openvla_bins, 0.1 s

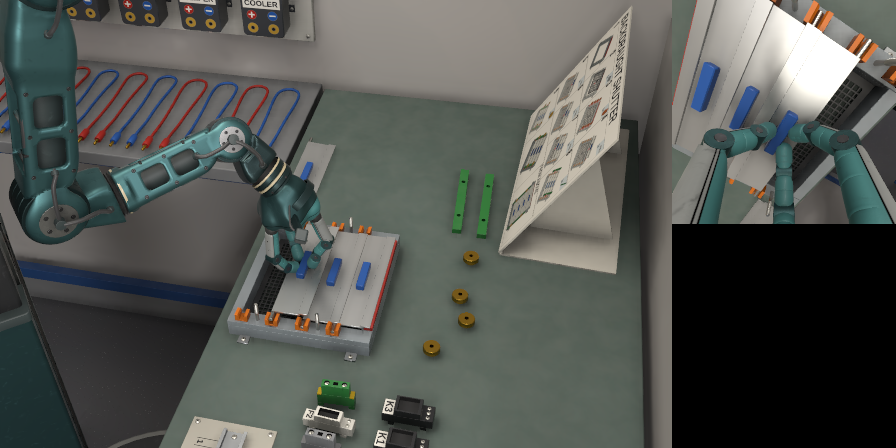R -57 57 1402, 15 77 63, -96 -4 28, 15, tips 0 -18 152, 12 7 150, -12 7 150. Base. Camera 1022, -4 -75 -66

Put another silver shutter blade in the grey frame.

128 129 128 128 128 128 1 128 128 128 128 128 128 128 128 128 128 128 128
